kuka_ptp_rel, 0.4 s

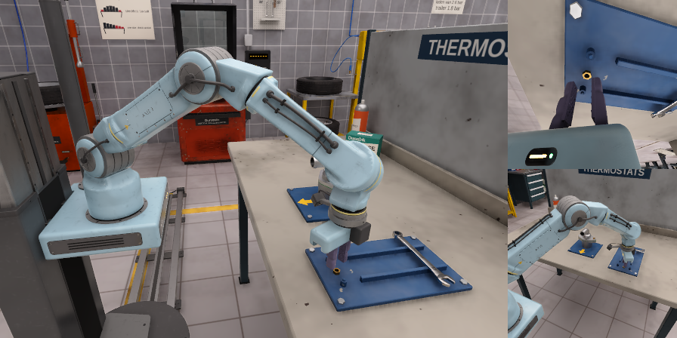R joints 38 53 3 70 -20 67 11, 573 -379 47, 0 1 -100, 90 43 1, 24. Torso joints 497. Base. Camera 312 -816 440, 17 90 -39, 98 -19 0

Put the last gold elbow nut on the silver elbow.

PTP_REL {A1 0.19, A2 0.32, A3 0.12, A4 -0.09, A5 -0.02, A6 -0.26, A7 -0.49}
